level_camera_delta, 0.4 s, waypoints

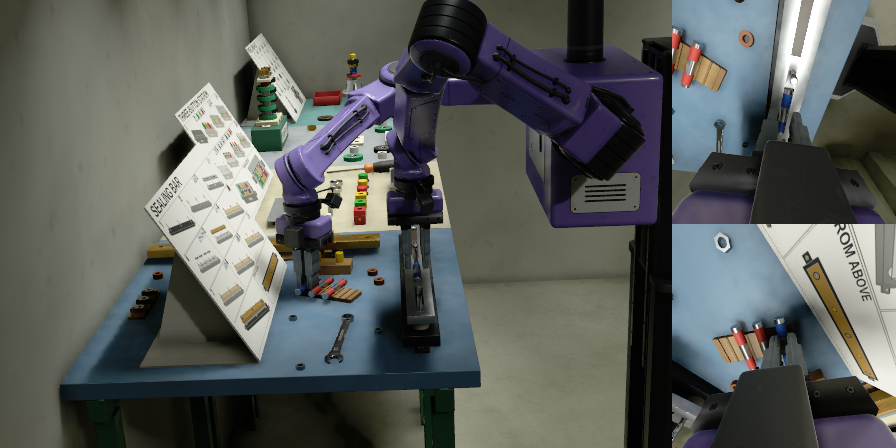R -93 632 1601, 0 100 0, -88 0 48, 11. L 105 579 1533, 0 100 0, 100 0 -5, 19. Base. Camera 655, -2 31 95, 100 6 0

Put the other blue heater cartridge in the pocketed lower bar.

R501481501501499500498 L485454492500499500497 B500500501
